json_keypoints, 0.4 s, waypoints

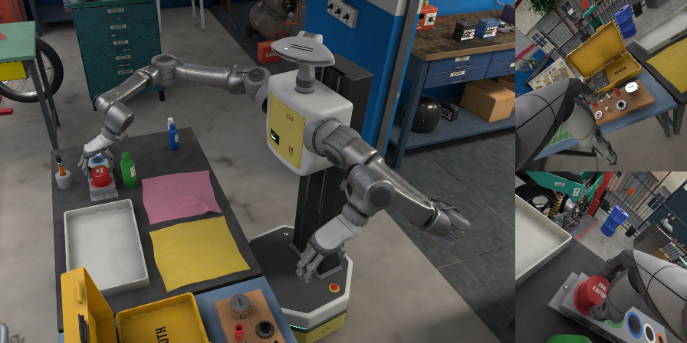R 722 -298 79, 0 0 -100, 98 -17 0, 55, tips 13 14 134, 25 86 135, 6 86 135, -11 80 131. L 381 556 245, 0 0 -100, -100 0 0, 104, tips 9 10 133, 25 -112 135, 6 -113 135, -11 -113 131. Base. Camera 930 1114 1108, -42 -67 -61, -86 51 3
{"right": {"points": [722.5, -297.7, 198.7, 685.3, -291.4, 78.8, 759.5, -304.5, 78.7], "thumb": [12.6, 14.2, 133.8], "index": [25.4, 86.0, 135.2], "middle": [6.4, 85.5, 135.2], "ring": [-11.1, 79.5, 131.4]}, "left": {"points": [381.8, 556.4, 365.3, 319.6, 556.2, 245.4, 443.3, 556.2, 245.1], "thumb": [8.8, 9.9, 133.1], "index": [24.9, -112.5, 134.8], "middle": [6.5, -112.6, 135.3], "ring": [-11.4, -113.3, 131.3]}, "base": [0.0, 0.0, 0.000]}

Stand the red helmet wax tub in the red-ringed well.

{"right": {"points": [721.2, -296.4, 180.7, 691.3, -291.5, 60.7, 751.2, -301.9, 60.7], "thumb": [13.7, 38.3, 129.8], "index": [24.0, 70.7, 133.0], "middle": [6.3, 76.3, 133.3], "ring": [-11.2, 79.4, 131.4]}, "left": {"points": [381.4, 556.4, 365.3, 319.4, 556.3, 245.4, 443.1, 556.2, 245.3]}}
